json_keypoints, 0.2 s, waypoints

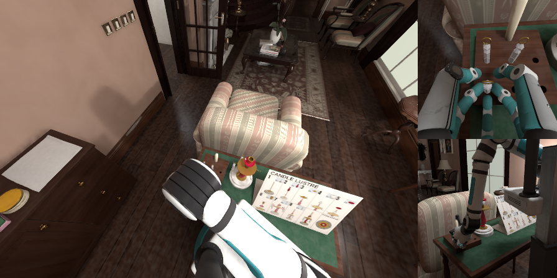R 181 498 833, 67 25 -70, -33 -74 -58, 33, tips 0 -30 147, 29 -10 147, 8 11 148, -18 25 146, -12 -4 148. Base. Camera -9 239 1705, 41 38 -83, 69 -73 0
{"arm": {"points": [100.6, 468.1, 916.4, 190.3, 517.5, 848.4, 172.7, 477.8, 817.4], "thumb": [0.0, -30.2, 146.8], "index": [29.1, -9.6, 146.9], "middle": [8.1, 10.5, 147.8], "ring": [-17.8, 24.8, 146.3], "little": [-11.9, -4.5, 147.9]}, "base": [0.0, 0.0, 0.000]}

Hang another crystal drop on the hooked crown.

{"arm": {"points": [100.7, 468.1, 916.3, 189.7, 516.0, 847.2, 173.4, 479.2, 818.4], "thumb": [0.0, -30.3, 147.2], "index": [29.4, -9.7, 147.0], "middle": [3.1, 6.1, 145.1], "ring": [-18.1, 24.3, 146.3], "little": [-5.9, -0.9, 145.1]}, "base": [-0.1, -0.1, 0.000]}
